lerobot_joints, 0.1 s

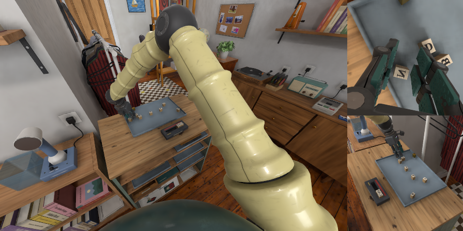R joints 124 -8 34 86 -65 -45 97, 841 109 47, 35 -15 -92, -41 -91 0, 31. Torso joints 616. Camera 132 -22 612, 73 -20 -66, -26 -97 0
{"j1.pos": 124.3, "j2.pos": -7.7, "j3.pos": 34.2, "j4.pos": 85.9, "j5.pos": -64.7, "j6.pos": -45.0, "j7.pos": 96.8, "grip.pos": 28, "t1.pos": 615.7}

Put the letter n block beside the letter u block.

{"j1.pos": 124.2, "j2.pos": -7.7, "j3.pos": 34.2, "j4.pos": 85.8, "j5.pos": -64.7, "j6.pos": -45.0, "j7.pos": 96.7, "grip.pos": 0, "t1.pos": 615.6}
